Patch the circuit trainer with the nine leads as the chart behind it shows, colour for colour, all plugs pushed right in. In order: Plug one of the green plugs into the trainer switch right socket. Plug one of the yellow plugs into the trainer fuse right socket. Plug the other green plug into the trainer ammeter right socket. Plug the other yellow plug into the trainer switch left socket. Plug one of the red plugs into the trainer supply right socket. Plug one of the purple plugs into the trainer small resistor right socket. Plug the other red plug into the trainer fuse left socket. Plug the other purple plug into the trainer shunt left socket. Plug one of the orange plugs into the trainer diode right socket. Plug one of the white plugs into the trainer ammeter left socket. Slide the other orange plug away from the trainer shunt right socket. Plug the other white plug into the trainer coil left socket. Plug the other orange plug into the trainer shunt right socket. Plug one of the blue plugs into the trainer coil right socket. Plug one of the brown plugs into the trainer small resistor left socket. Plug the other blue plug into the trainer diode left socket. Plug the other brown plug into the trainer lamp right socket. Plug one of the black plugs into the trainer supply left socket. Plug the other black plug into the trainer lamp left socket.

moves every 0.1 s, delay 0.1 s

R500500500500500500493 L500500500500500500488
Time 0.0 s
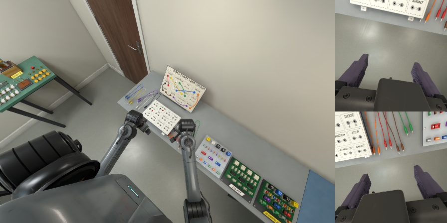C567 R523690289500600500578500438094e528648199 L457691300500600500578500438094e415645220 E538566

R500502493501500499500 L499503493
R501504483503499498481 L497507482499501501465
R501508468504499497500 L494513468497503502500
R501510458504498497468 L493517458497504503460
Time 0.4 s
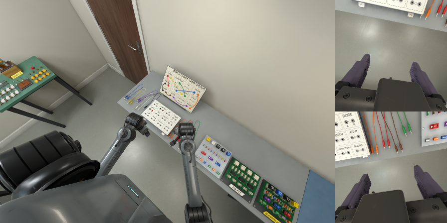C566 R523691284502600503579500438093e529649195 L456693295499600499577500437080e413643218 E538566

R501511451502498498500 L492519451497504503463
R500511449500498500478 L491519450496503503461
R500511448498498501500 L491519451496503503500
R500512448496498503487 L492520450496504503500
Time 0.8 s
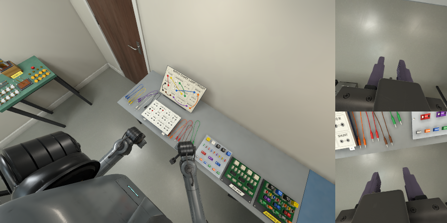C567 R523696262504600505581500441049e534652173 L452701274494600494574500433023e398634211 E538566

R499512448494498504500 L492519451496504503500
R499512447493498505488 L492518454497503503500
R500512447493498505500 L493515462497503502500
R499512447493498504495 L495511472498502501500
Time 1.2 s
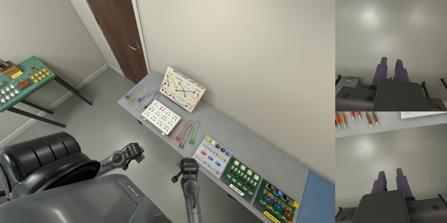C566 R523701239497600497582501443024e530649152 L449710253488599490570501428020e381626218 E538566

R500511447494498503500 L498506483499501501500
R500511448496498502500
R500511448497498501500
R501511448498498501500 L501500500
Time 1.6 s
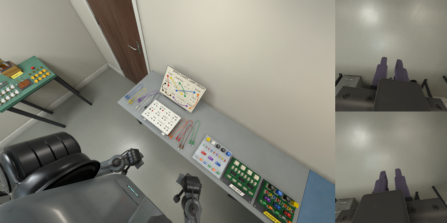C566 R522706215493599489584500446019e524642134 L447712247487598489569501427020e376625224 E538566

R500511450498498501500
R499511452498498501500
R500509460498498501500
R500506471
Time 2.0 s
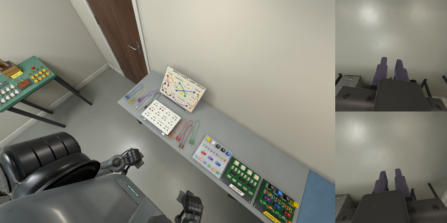C567 R522711194492599486586500448019e518630117 L448712247487598488569500427020e376625223 E538566

R500503484499499500500
R501501494
hold
hold
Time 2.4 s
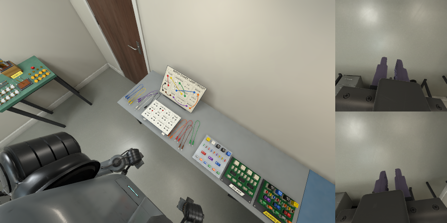C567 R522712188491598485586500450019e514625112 L448712247487598488569500427020e376625223 E538566

hold
B502502500
B506507500
B512514500
B518521500
